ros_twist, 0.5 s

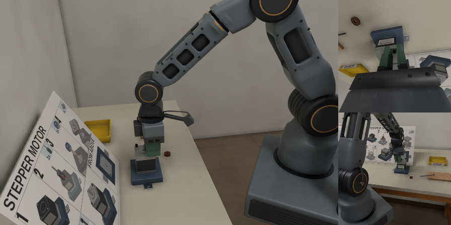R 451 169 101, -1 0 -100, -58 81 1, 14. Base. Camera 138 733 560, 37 -80 -47, -91 -42 -1

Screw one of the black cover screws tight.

twist: {linear: {x: 0.000, y: 0.000, z: -0.001}, angular: {x: 0.00, y: -0.02, z: 0.87}}
gripper: {position: 0.014}
cmd_vel: {linear: {x: 0.000, y: 0.000}, angular: {z: 0.000}}
